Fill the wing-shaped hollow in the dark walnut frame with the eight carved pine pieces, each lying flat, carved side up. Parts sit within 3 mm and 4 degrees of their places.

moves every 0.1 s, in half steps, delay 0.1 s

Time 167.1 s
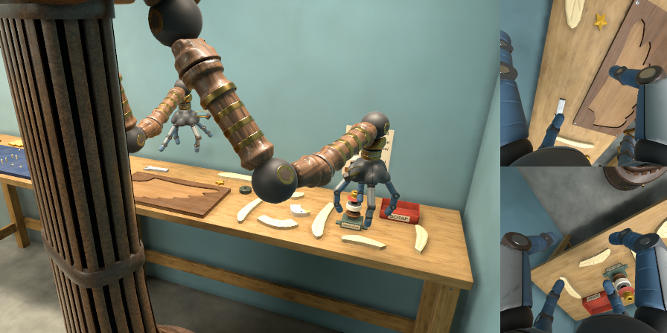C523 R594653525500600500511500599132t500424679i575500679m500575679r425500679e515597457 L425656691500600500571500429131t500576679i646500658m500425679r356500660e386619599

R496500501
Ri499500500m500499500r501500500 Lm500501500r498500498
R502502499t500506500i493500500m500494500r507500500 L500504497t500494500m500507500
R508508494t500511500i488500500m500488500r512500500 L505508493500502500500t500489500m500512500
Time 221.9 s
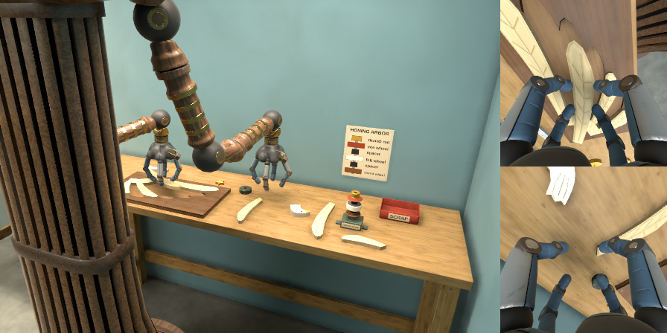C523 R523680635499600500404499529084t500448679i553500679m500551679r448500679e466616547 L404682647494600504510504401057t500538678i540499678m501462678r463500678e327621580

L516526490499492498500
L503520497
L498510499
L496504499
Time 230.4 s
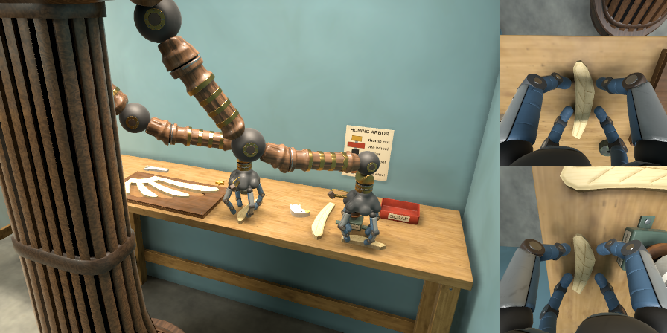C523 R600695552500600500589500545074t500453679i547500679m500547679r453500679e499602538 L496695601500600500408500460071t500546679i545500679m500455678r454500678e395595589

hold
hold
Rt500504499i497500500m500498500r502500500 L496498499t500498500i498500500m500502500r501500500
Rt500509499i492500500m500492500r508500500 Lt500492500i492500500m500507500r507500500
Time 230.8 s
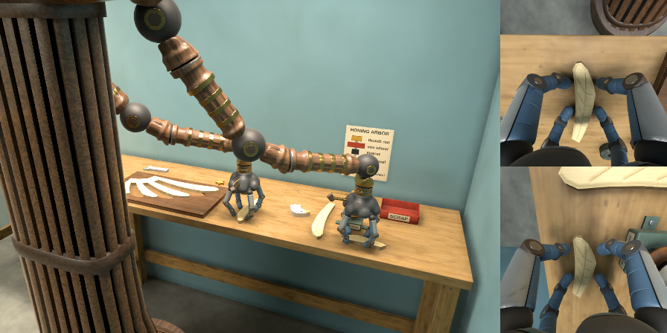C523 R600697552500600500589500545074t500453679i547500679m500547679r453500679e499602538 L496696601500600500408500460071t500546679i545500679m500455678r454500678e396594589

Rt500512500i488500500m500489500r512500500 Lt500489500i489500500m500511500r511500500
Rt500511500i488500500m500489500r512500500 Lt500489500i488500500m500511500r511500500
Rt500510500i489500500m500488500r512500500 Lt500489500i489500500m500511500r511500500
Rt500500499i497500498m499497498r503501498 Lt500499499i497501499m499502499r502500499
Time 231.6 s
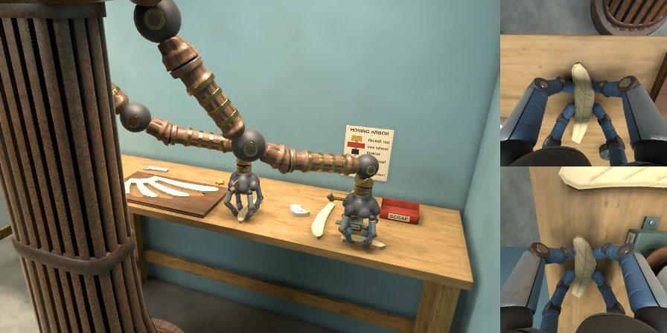C523 R600697552500600500589500545053t500465678i537501678m501538678r464498678e499602537 L496697601500600500408500460052t500536678i536498679m502464678r463501678e396594589

Li494504497r506497498
R496496499m498493498
L496496499
R498492499 L498490499
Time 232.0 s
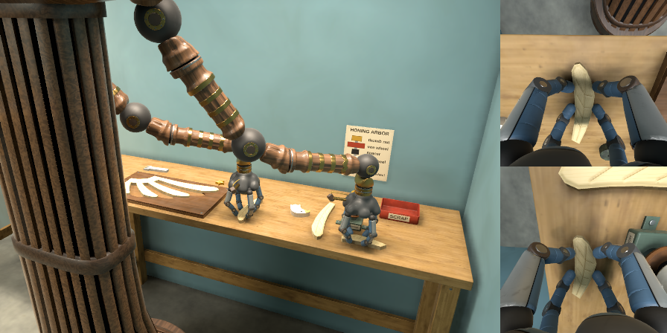C523 R600697552500600500589500545054t500465678i537500678m501538678r464498678e499602538 L496697601500600500408500460052t500536678i536499678m501464678r463501678e396594589

R498486499 L498482499
R498470499r504505498 L498466499
R495454495e500500492 L496452499i494505498m496504499r506496498
R490442484e495504487 L496446499
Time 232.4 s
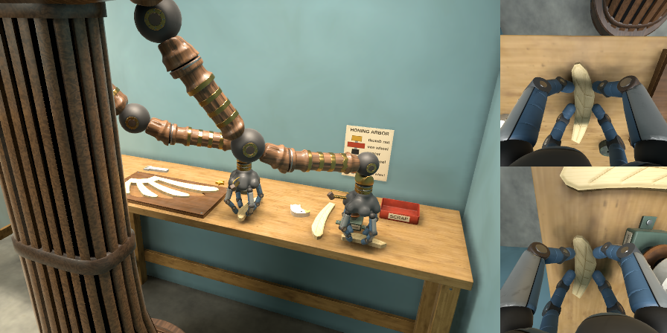C523 R600692552500600500589500545054t500465678i537500678m501538678r464499678e497603537 L496691601500600500408500460052t500536678i536499678m501464678r463501678e393597589

R486444471e492506486 L496448499
R484458463 L498462499
R484472463 L498478499
R487486472 L498490499i494506498m495505498
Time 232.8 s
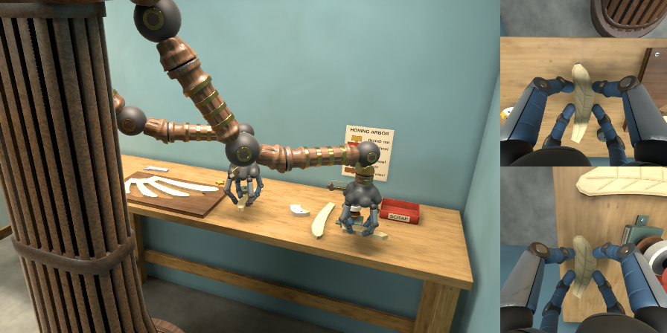C523 R598682546501600500589499545054t500465678i537500678m501538678r464499678e493606533 L496682601500600500408501460052t500536678i536499678m501464678r463500678e392598589

R492496484
hold
hold
R496496499498500501500
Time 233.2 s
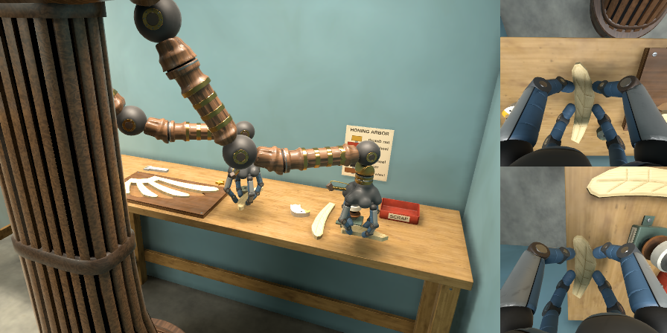C523 R597682543500600500589500545054t500465678i537500678m501538678r464499678e492606533 L496682601500600500408500460052t500536678i536499678m501464678r463500678e392598589

hold
hold
B499501500
B494508500
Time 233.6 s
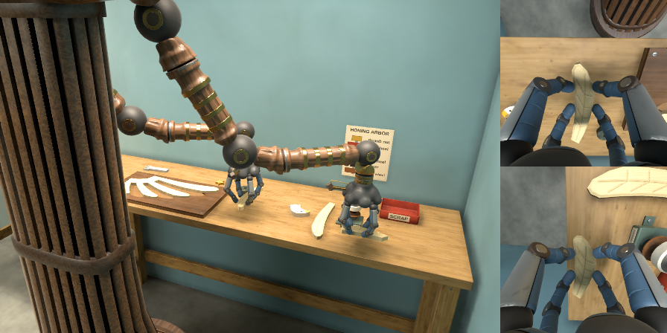C523 R596681543500600500589500545054t500465678i537500678m501538678r464499678e492606533 L496682601500600500408500460052t500536678i536499678m501464678r463500678e392598589

B484519499
B476528498
B474530497
R491488496501500498500 B479525498
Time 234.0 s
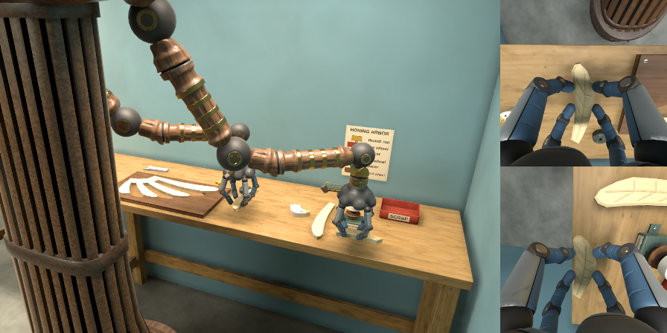C523 R589682540499600499589501545054t500465678i537500678m501538678r464499678e483607530 L488682598500600500408500460052t500536678i536499678m501464678r463500678e383598586

L500498500 B489513499
R512510505
Ri493497498m497492497r504506498 Lm494505498r506495498
hold
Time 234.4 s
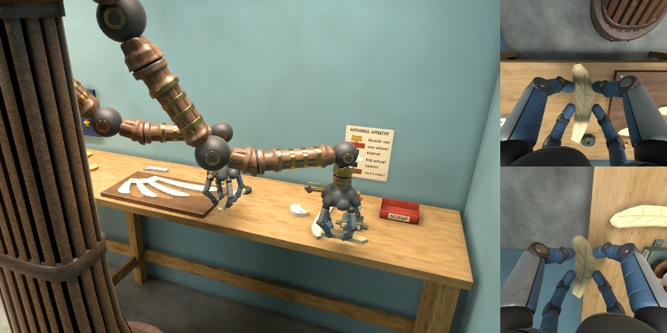C523 R578680535501600500590499544054t500465678i537500678m501538678r464499678e475606526 L477681593501600501408501461052t500536678i536499678m501464678r463500678e376597583

hold
hold
hold
hold
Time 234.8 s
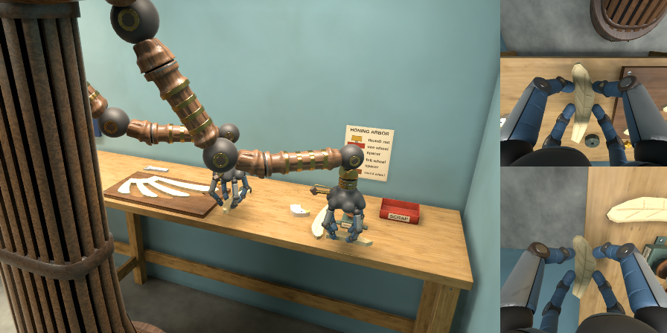C523 R581682536500600500590500544054t500465678i537500678m501538678r464499678e475607526 L480682595500600500408500461052t500536678i536499678m501464678r463500678e375598583

hold
hold
R495500503500498500500 L497500503
R479496508500494500500 L481498507500496500500
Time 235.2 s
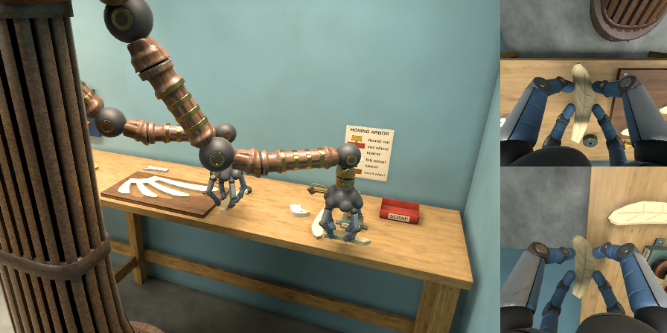C523 R580681536500600500590500544054t500465678i537500678m501538678r464499678e475606526 L479682594500600500408500461052t500536678i536499678m501464678r463500678e376597583

R453494517499486498500 L458494522500492500500
R427492530499478498500 L438492537500486500500
R404494544498468501500 L415494554499480498500
R392496554498462501500 L403494563500478500500
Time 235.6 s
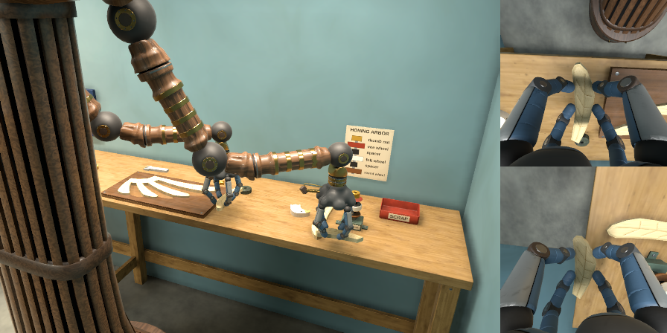C523 R569681541501600499583500556054t500465678i537500678m501538678r464499678e461613528 L470681601500600500412500453052t500536678i536499678m501464678r463500678e363606584

R385498558498460501500 L398494569501476502500
R385500558498458501500 L399494571501476502500
R385500556498458501500 L398496569501476502500
R383500556498460501500 L398496569502474501500
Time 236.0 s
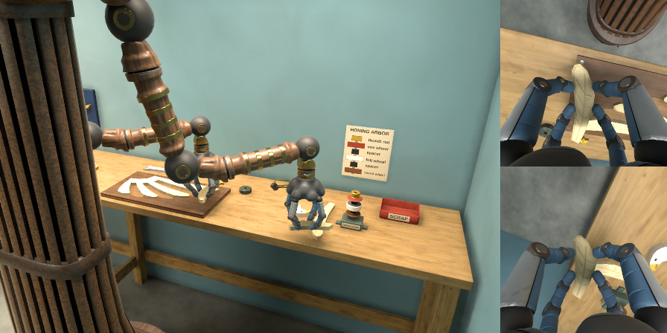C523 R544680554502600498562500579054t500465678i537500678m501538678r464499678e439619529 L448680616501600500421500438052t500536678i536499678m501464678r463500678e345614585

R383498556497460503500 L396496569502474501500
R383498556497460503500 L396498569501476502500
R385498556498460501500 L396500569501476502500
R385500556498458501500 L396500569501476502500
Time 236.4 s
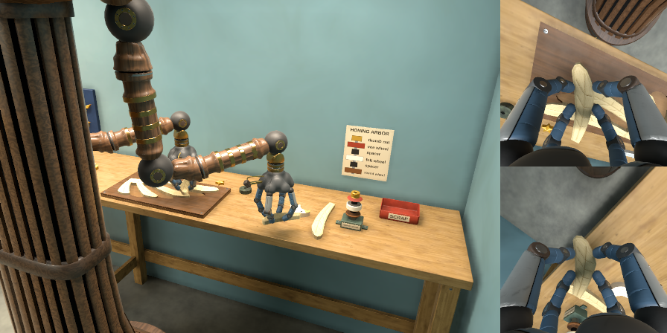C523 R522680565502600497539502592054t500465678i537500678m501538678r464499678e424621529 L428679629501600500433501426052t500536678i536499678m501464678r463500678e334617584

R385500558497458503500t501502499m496492497r504505499e426496495 L396498569500476500500
R385500556497460503500 L398498569500474500500
R385498556497460503500 L398500569501474502500
R383498556497460503500 L398500569501476502500
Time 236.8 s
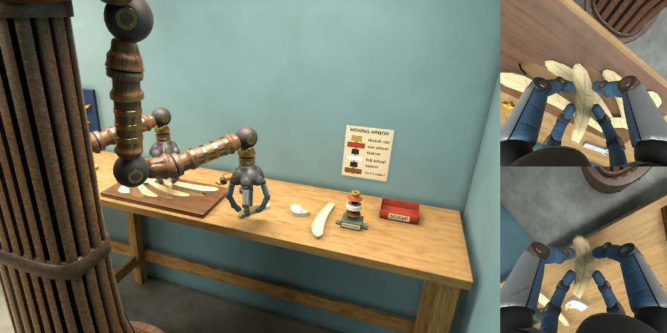C523 R497680577503600495508505600054t500464678i537500678m501538678r463499678e406620527 L406679645501600500448500415052t500536678i536499678m501464678r463500678e323619582

R385500556499460502500 L396498569501476502500
R385500556499460502500e456492481 L396498569502476501500
R385498556497460503500e467492484 L398500567502476501500
R385498556497460503500e479494483 L398500569501476502500
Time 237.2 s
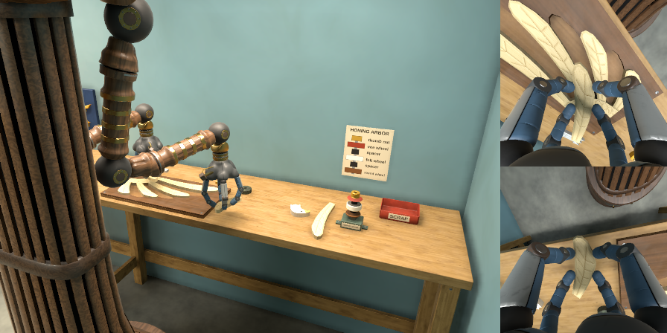C523 R472680590504600494477507597054t500464678i537500678m501538678r463499678e394618522 L384679661501600500464500407052t500536678i536499678m501464678r463500678e317620581

R385500556497460503500e489496482 L399496571501474502500
R386500555497460503500e499500488 L398498569501474502500
R386500555497460503500e507502494 L400498568502476501500
R386498555497460505500e517504502 L400498568502476501500
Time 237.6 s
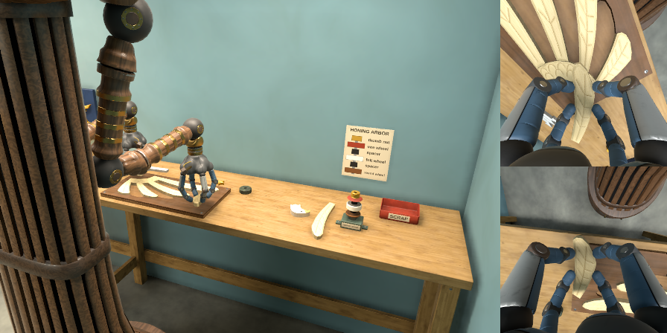C523 R443680604505599491446510583054t500464678i537500678m501538678r463499678e391617518 L358679678500600499485499401052t500536678i536499678m501464678r463500678e315620584

R386498555497460505500e527506509 L398498569502476501500
R386500555497460505500e536510519 L398498569501476502500
R386500555497460505500 L400498566501476502500
R391498556497460505500 L406496565502476501500
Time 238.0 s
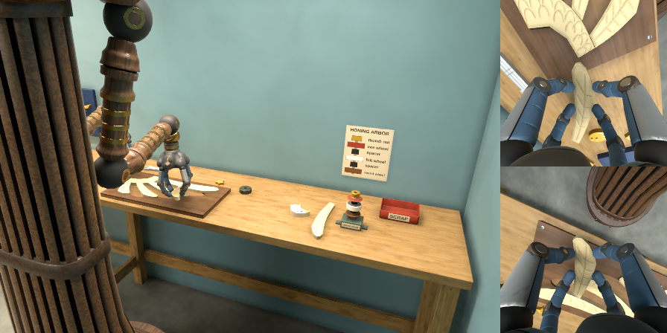C523 R418680617506599490423511562054t500464678i537500678m501538678r463499678e399619522 L336679693500600499503499400052t500536678i536499678m501464678r463500678e317619593

R403498549500466506500 L427496551502480501500
R418498541500470506500 L449496534501486502500
R423498537498472507500 L461496525501490502500
R427498536498474507500 L477496514
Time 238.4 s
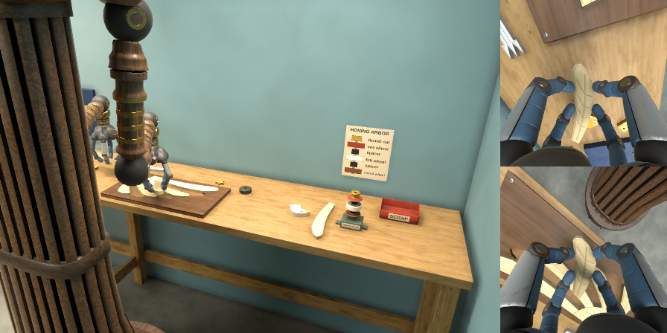C523 R397680627507599489409511540054t500464678i537500678m501538678r463499678e416621535 L321679704501600499517499401052t500536678i536499678m501464678r463500678e319617601

R429498536498474507500 L489498507502498501500
R431498535498474507500 L495498503502498501500
R435498534498478507500
R446498529500482506500
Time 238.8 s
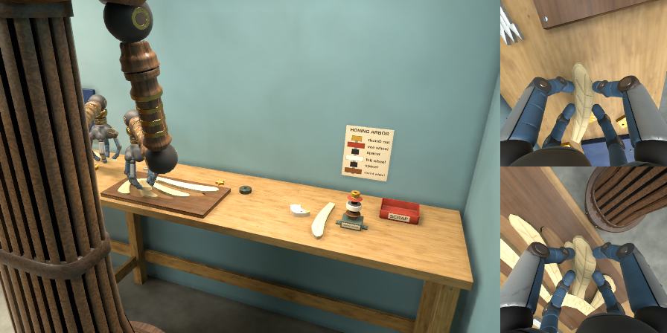C523 R383681634508599488403510523054t500464678i537500678m501538678r463499678e428618551 L318679706500600500519500402052t500536678i536499678m501464678r463500678e319616602

R469498517
R489504505501496504500
R500512500
R504516499
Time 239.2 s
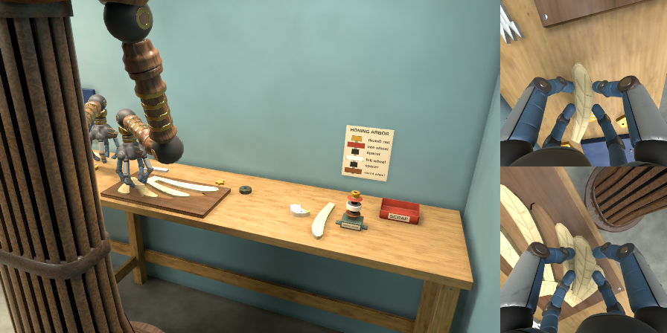C523 R375682638507599488401509513054t500464678i537500678m501538678r463499678e430615561 L317679706500600500519500402052t500536678i536499678m501464678r463500678e319616602

R502512499
R500506500
hold
hold
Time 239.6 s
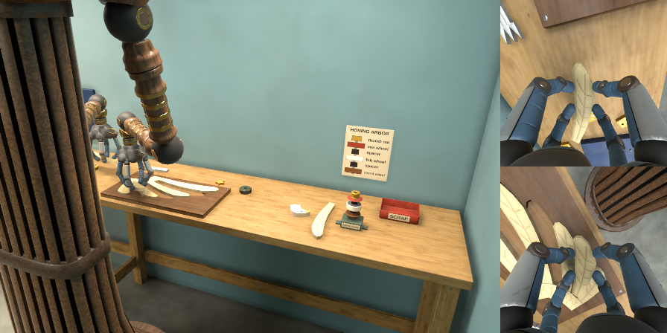C523 R375684638506599488401508514054t500464678i537500678m501538678r463499678e430615561 L318679706500600500519500402052t500536678i536499678m501464678r463500678e319616602

hold
hold
Lt500497499r507496497
R505500495 L503496495
L505496495
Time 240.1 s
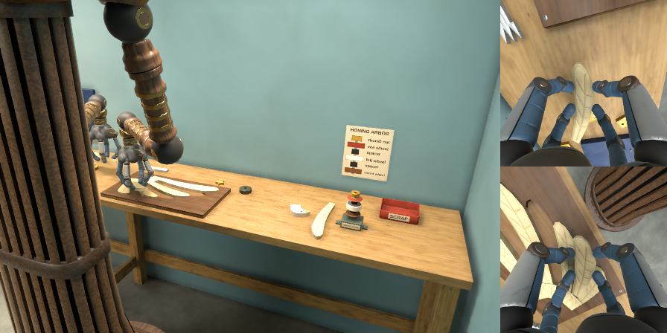C523 R375684638506599488401508514054t500464678i537500678m501538678r463499678e430615561 L318679706500600500519500402052t500536678i536499678m501464678r463500678e319616602

hold
hold
hold
R498502494
R496508493
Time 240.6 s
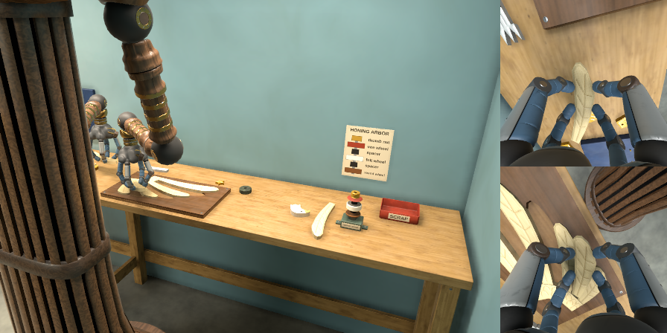C523 R375684638506599488401508514054t500464678i537500678m501538678r463499678e430615560 L318679706500600500519500402052t500536678i536499678m501464678r463500678e319616601

R498512494
R499512496
R501512498
R501510498
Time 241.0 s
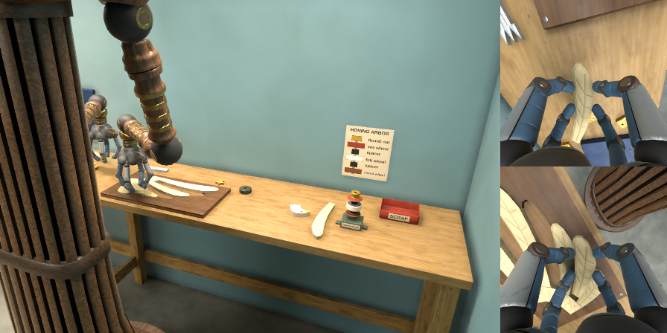C523 R374687637506599488401508514054t500464678i537500678m501538678r463499678e430615560 L318679706500600500519500402052t500536678i536499678m501464678r463500678e319616601

R503508495505500505500e504504482
R501506496513502509500
R500506500515502508500
R498508501512502507500
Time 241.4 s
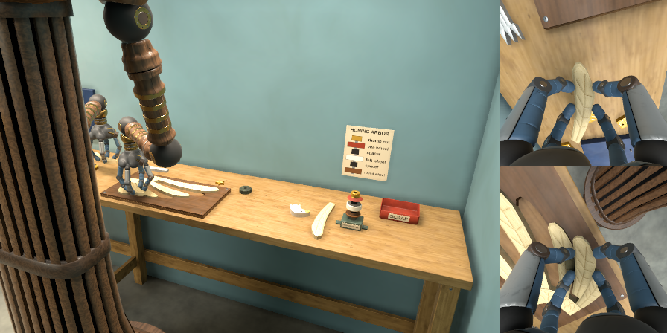C523 R375689638503600492401504515054t500464678i537500678m501538678r463499678e429617555 L318679706500600500519500402052t500536678i536499678m501464678r463500678e319616601

R496506507509504504500
R495502512505506503500
R493500514502506501500
R493500514502506499500
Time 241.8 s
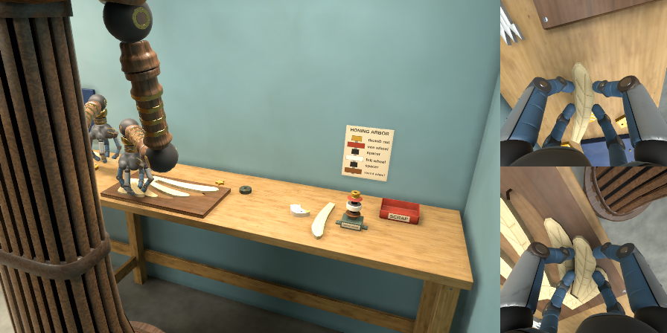C523 R373691640499600498402499518054t500464678i537500678m501538678r463499678e427618551 L318679706500600500519500402052t500536678i536499678m501464678r463500678e319616601

R494498510
R496498507501504502500
R495500505
R499500504t500502500i495498498m498494498r504504499
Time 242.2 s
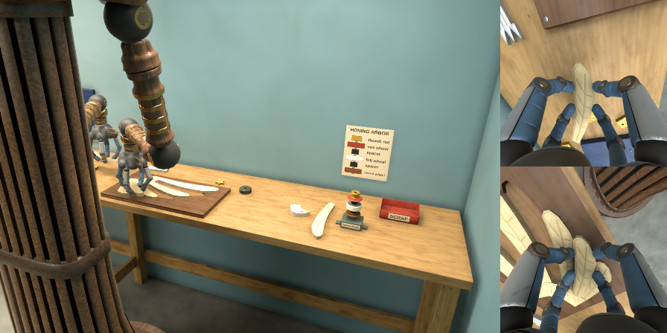C523 R372691643499600499402499521054t500464678i537500678m501538678r464499678e429617555 L318679706500600500519500402052t500536678i536499678m501464678r463500678e319616601

R501500502500500500500t500501500i498499499m499498499r501502500
R501500502t500499500i501500500m500501500r499500500
Rt500498500i501500500m500501500r498500500
R498502501t500497500i502500500m499502500r497501500
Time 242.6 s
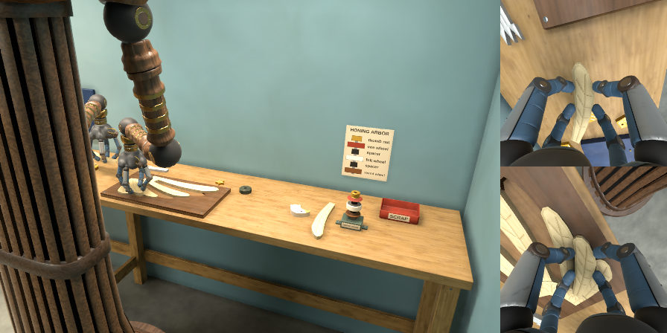C523 R371691644499600499402499522056t500464678i538501679m502539678r464498678e429616557 L318679706500600500519500402052t500536678i536499678m501464678r463500678e319616601

R498500501t500497500i502500500m499503500r496501501
Rt500495500i504500500m499505500r494501501
Rt500495500r494501501
Rr494501501
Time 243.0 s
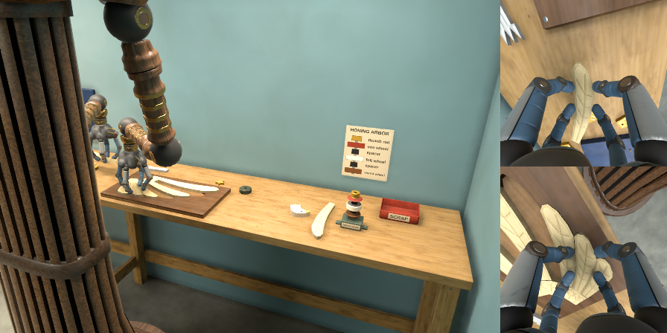C523 R371691644499600499402499522063t500460678i541501679m501543678r461499678e429616558 L318679706500600500519500402052t500536678i536499678m501464678r463500678e319616601

R501500498m500499500r494501501
Rm500499500
Rt500501500
R501494498r496500501 L505498495
R505486497t500497500i504500500m500504500r492500501 L513500488
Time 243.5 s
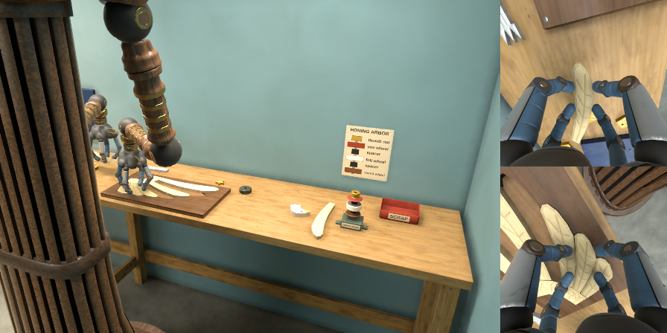C523 R371691644499600499402499522066t500458678i543501679m501543678r457499678e429616558 L318679706500600500519500402052t500536678i536499678m501464678r463500678e319616601

R523470492500502500500t500492501i507500500m499507501r492500501 L530500473
R541458485500506500500r495500500 L549500458500500500500
R566464476500510500500t500495501i505499500m499505500 L565500443499500498500
R587476470500512500500 L576498436
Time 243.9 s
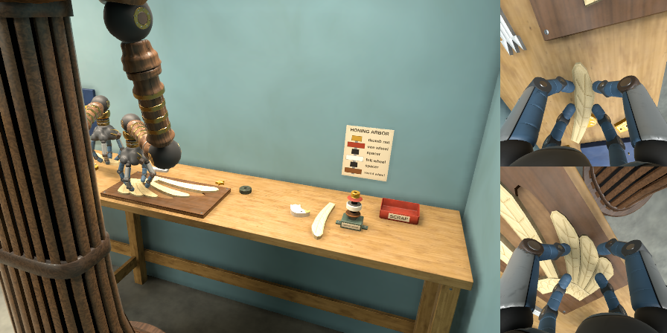C523 R377684643498600499403499524078t500451679i549501679m500549679r449499679e428618549 L326680700500600500519500402052t500536678i536499678m501464678r463500678e317618594

R597486470499512498500m500501500 L579498433498500499500
R601494469499514498500 L578500436497500497500
R607500467499516496500r500501500 L580500435497500497500
R615502467499516496500 L587500429497498497500
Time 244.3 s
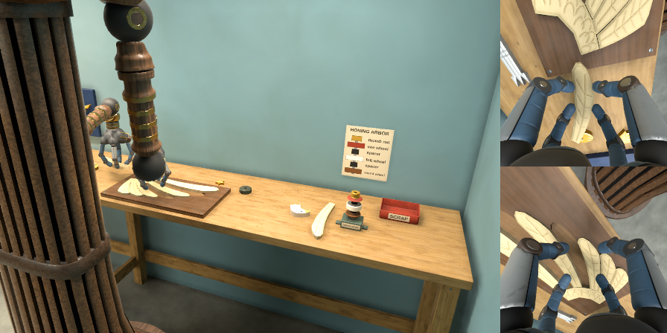C523 R396681638497600500405498533081t500450679i551500679m500551679r449499679e417621536 L341680687501600499519499402052t500536678i536499678m501464678r463500678e315620587

R623502465499516496500 L592500426
R626502462499516496500e466498482 L593500423497500497500
R626502462499516496500e479498491 L595498423
R626502462499518498500 L593498421497500497500
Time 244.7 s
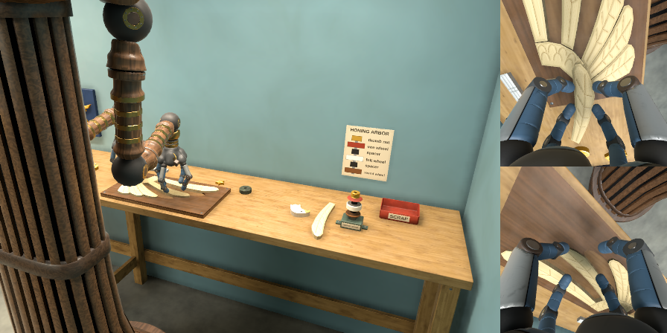C523 R421682630498600499410498544081t500450679i551500679m500551679r449500679e406620528 L361680671503600498520497402052t500536678i536499678m501464678r463500678e312621580

R626502462499518498500 L593498423
R625502462499518496500 L594498425497500497500
R625502464499516496500 L593498423497500497500
R623502465499516498500 L591498424497500497500
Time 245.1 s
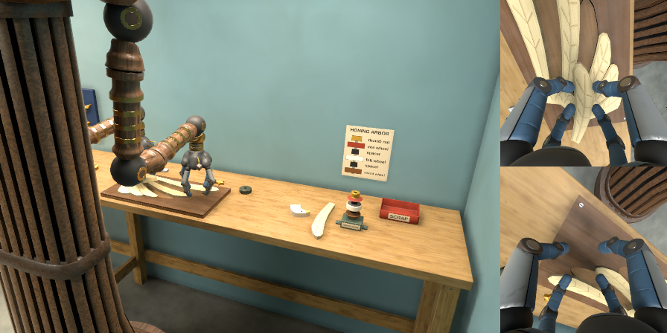C523 R448683623498600500417499555081t500450679i551500679m500551679r449500679e406620528 L382680655504600496520496402052t500536678i536499678m501464678r463500678e312621577

R623502463499516498500 L590500426497500497500
R623502463499518498500 L587498429497500497500
R621502463499518498500 L576498436499500496500
R621500463499516498500 L555498452499500496500
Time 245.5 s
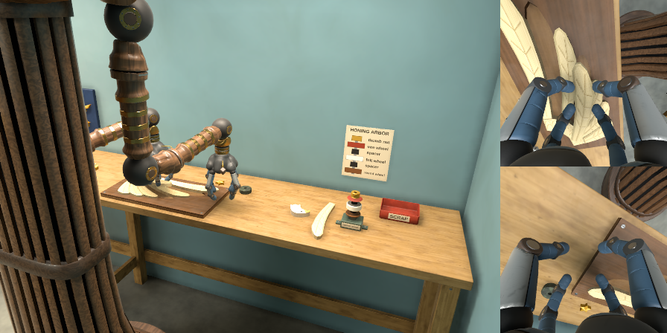C523 R476683615499600499424499565081t500450679i551500679m500551679r449500679e416621531 L402680638505600495521494402052t500536678i536499678m501464678r463500678e316621578

R619500464499516498500 L535500468
R619500464499516498500 L515504486
R619500466501516498500 L501508496
R621500465501518498500e583488507 L496514499
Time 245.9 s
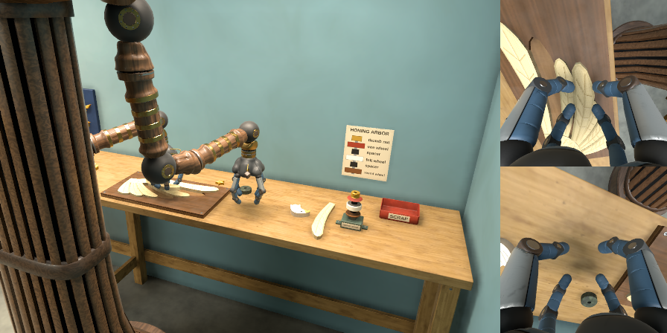C523 R506684606499600499434500575081t500450679i551500679m500551679r449500679e434620535 L411681631507600494520493402052t500536678i536499678m501464678r463500678e319620578

R619500464499518498500 L496516499
R620498462499516498500 L498512501
R619498466501516498500
R621500463501518498500 L498500499
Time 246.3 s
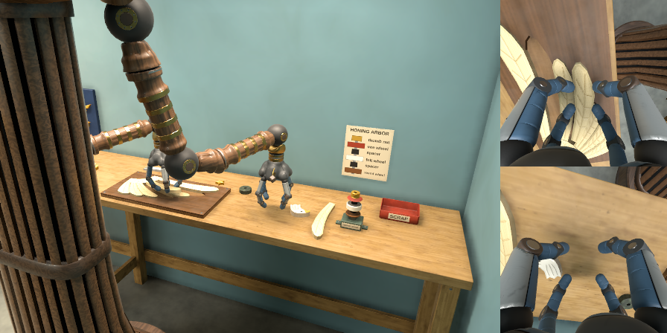C523 R533685599499600499444500583081t500450679i551500679m500551679r449500679e453615536 L411684631507600494520493402052t500536678i536499678m501464678r463500678e319620578

R619500464499516498500
R617498466499516498500
R610498468501516498500
R594498473501514498500
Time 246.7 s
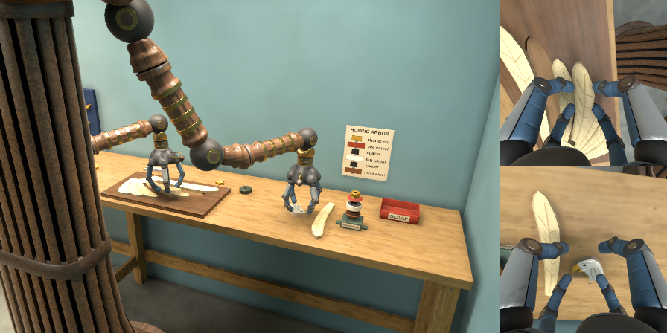C523 R560686591499600499455500589081t500450679i551500679m500551679r449500679e473607538 L411684631507600494520493402052t500536678i536499678m501464678r463500678e318620578

R570496477499510498500
R540496487
R515496494501502496500
hold
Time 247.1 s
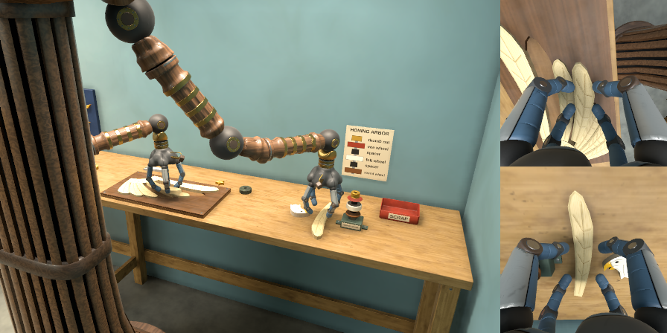C523 R573686588498600500461500592081t500450679i551500679m500551679r449500679e482601540 L411684631507600494520493402052t500536678i536499678m501464678r463500678e318620578

hold
hold
R498498499500500500500
hold
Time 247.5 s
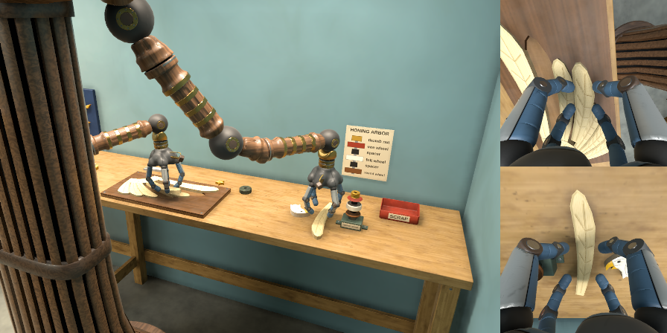C523 R574686587500600500461500592081t500450679i551500679m500551679r449500679e481601540 L411684631507600494520493402052t500536678i536499678m501464678r463500678e318620578

hold
R494496502 L494500502
hold
hold
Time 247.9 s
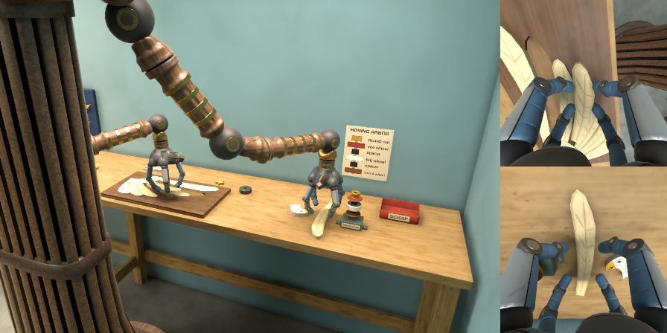C523 R574686588500600500461500592081t500450679i551500679m500551679r449500679e481601540 L411684631507600494520493402052t500536678i536499678m501464678r463500678e318620578

R496498499
L498498499
hold
R498504499 L498500499
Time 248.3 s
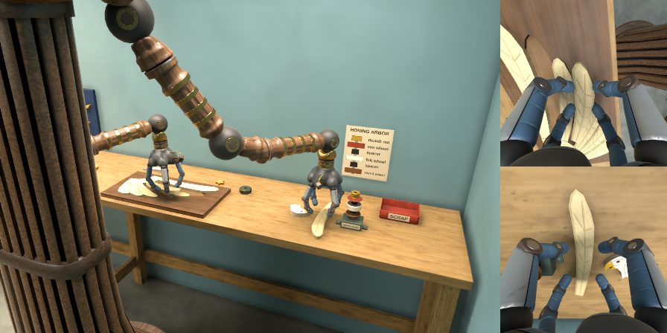C523 R573686588500600500461500592081t500450679i551500679m500551679r449500679e481602540 L411684631507600494520493402052t500536678i536499678m501464678r463500678e318620578

R498516499 L496506501498498501500
R496530501500502500500 L497510503
R496538501 L499510502
R498536501 L498510501
